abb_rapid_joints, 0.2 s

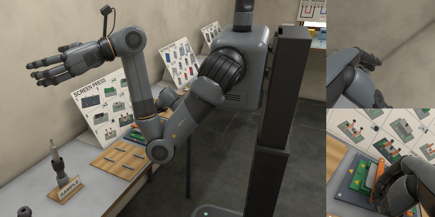R joints 22 28 -70 114 -8 -98 96, 428 -25 864, 0 1 -100, 93 -36 0, 17, tips 14 30 123, 25 63 124, 6 64 124, -14 43 56. L joints 25 19 14 140 -23 -98 108, 484 433 1346, 98 6 -17, 9 -98 16, 96, tips 17 13 122, 29 -106 123, 6 -107 125, -18 -107 121. Torso joints 731. Base. Camera -34 920 1545, 34 -81 -48, -93 -37 -3
T_ROB_R: MoveAbsJ [21.8,28.0,-70.3,114.1,-7.6,-97.7,96.2], vmax, fine, tool0;
T_ROB_R: g_MoveTo 17.1;
T_ROB_R: Set_thumb [14.2,30.0,122.9];
T_ROB_R: Set_index [25.0,63.2,124.0];
T_ROB_R: Set_middle [5.6,63.9,123.9];
T_ROB_R: Set_ring [-13.6,42.8,56.2];
T_ROB_L: MoveAbsJ [25.1,18.9,14.3,140.1,-22.9,-98.4,107.6], vmax, fine, tool0;
T_ROB_L: g_MoveTo 96.0;
T_ROB_L: Set_thumb [16.9,12.6,122.0];
T_ROB_L: Set_index [29.1,-106.0,123.5];
T_ROB_L: Set_middle [5.6,-106.9,124.6];
T_ROB_L: Set_ring [-18.0,-107.0,121.0];
Set_torso [731.3];
Set_base [0.0,0.0,0.0];

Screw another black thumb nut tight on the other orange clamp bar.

T_ROB_R: MoveAbsJ [21.9,27.8,-70.3,113.9,-7.5,-98.1,96.0], vmax, fine, tool0;
T_ROB_R: g_MoveTo 1.8;
T_ROB_R: Set_thumb [21.2,49.0,116.9];
T_ROB_R: Set_index [24.0,54.3,121.3];
T_ROB_R: Set_middle [5.6,54.8,120.5];
T_ROB_R: Set_ring [-13.4,42.4,56.7];
T_ROB_L: MoveAbsJ [25.1,18.9,14.4,140.1,-22.9,-98.4,107.6], vmax, fine, tool0;
